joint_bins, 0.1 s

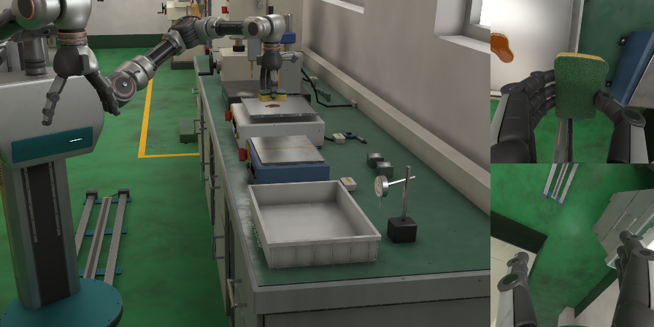R joints 128 1 -139 23 -34 110 105, 658 -122 364, 0 0 -100, 0 100 0, 126, tips 0 -75 145, 23 74 147, 0 74 147, -23 74 147. L joints 29 119 -26 93 115 -95 140, 318 741 217, 0 0 -100, 87 -50 0, 46, tips 0 36 145, 23 -28 147, 0 -28 147, -23 -28 147. Torso joints 532. Base. Camera 1831 -608 696, -73 59 -35, 63 78 0

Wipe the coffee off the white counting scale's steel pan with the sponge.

129 129 129 131 128 127 129 255 128 128 128 128 128 128 128 128 128 128 128 128 129 129 127 129 128 128 128 63 128 128 128 128 128 128 128 128 128 128 128 128 128 115 136 126
